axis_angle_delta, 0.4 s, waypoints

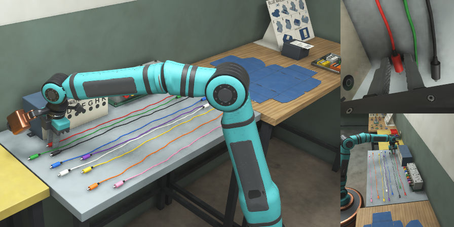R 817 214 16, 18 1 -98, -96 24 -17, 22. Camera -126 1131 865, 41 -77 -49, -86 -50 6

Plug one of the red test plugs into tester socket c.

position: 0.0 0.0 -0.1; rotation: -0.89 0.46 0.01 0.6; gripper: 0.0
